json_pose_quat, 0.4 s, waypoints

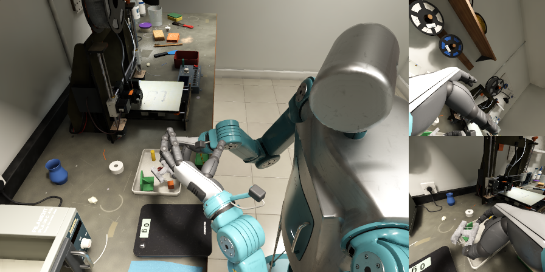R 500 -154 126, 51 40 -76, 62 -78 1, 41, tips 15 10 125, 15 86 126, 6 45 63. L 406 -24 366, -1 -99 15, -97 -3 -25, 96, tips 15 12 123, 21 -106 124, 4 -106 125. Camera 369 433 793, 3 -74 -67, -100 -5 1
{"right": {"position": [0.500, -0.154, 0.126], "rotation": [0.112, -0.884, -0.311, -0.330], "gripper": 0.041, "thumb": [0.015, 0.010, 0.125], "index": [0.015, 0.086, 0.126], "middle": [0.006, 0.045, 0.063]}, "left": {"position": [0.406, -0.024, 0.366], "rotation": [0.467, 0.396, -0.517, 0.598], "gripper": 0.096, "thumb": [0.015, 0.012, 0.123], "index": [0.021, -0.106, 0.124], "middle": [0.004, -0.106, 0.125]}}

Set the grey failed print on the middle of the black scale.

{"right": {"position": [0.467, -0.051, 0.088], "rotation": [0.162, -0.832, -0.425, -0.317], "gripper": 0.025, "thumb": [0.016, 0.018, 0.125], "index": [0.015, 0.078, 0.126]}}
